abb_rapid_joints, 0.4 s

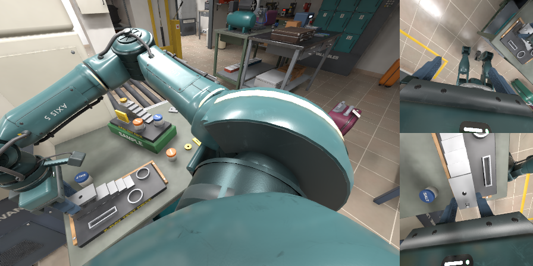R joints 103 24 -111 100 -79 74 8, 432 -77 78, -3 -2 -100, -90 44 2, 43. L joints 131 50 -95 123 -53 98 -105, 307 173 296, 0 0 -100, 0 -100 0, 110. Torso joints 357. Base. Head -65 43. Camera 64 -75 470, 30 -66 -69, -91 -42 0
T_ROB_R: MoveAbsJ [103.3,24.3,-111.3,100.5,-79.0,74.5,8.2], vmax, fine, tool0;
T_ROB_R: g_MoveTo 43.3;
T_ROB_L: MoveAbsJ [131.3,50.1,-95.2,123.2,-53.3,97.7,-105.4], vmax, fine, tool0;
T_ROB_L: g_MoveTo 110.0;
Set_torso [357.3];
Set_base [0.0,0.0,0.0];
Set_head [-65.3,43.4];

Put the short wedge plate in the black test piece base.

T_ROB_R: MoveAbsJ [102.6,25.6,-112.5,103.6,-83.4,70.9,10.8], vmax, fine, tool0;
T_ROB_R: g_MoveTo 34.4;
Set_base [0.1,0.0,0.0];
